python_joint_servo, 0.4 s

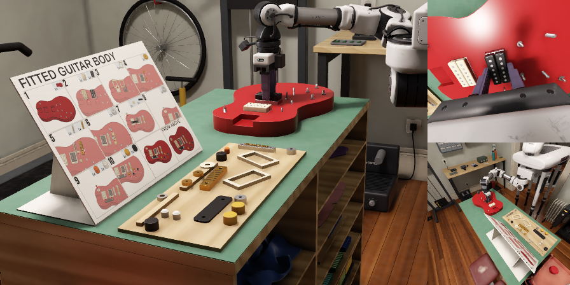R joints 76 103 -77 114 -72 97 40, 651 -127 949, -1 0 -100, 1 -100 0, 37. Torso joints 551. Base. Camera 70 1304 1335, 45 -83 -32, -89 -46 -5
arm.servo_j([1.329, 1.799, -1.341, 1.982, -1.262, 1.686, 0.691])
arm.gripper.move(0.037)
torso.move(0.551)
base.move(0.000, 0.000, 0.000)

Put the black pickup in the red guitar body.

arm.servo_j([1.330, 1.790, -1.353, 1.990, -1.274, 1.676, 0.693])
arm.gripper.move(0.028)
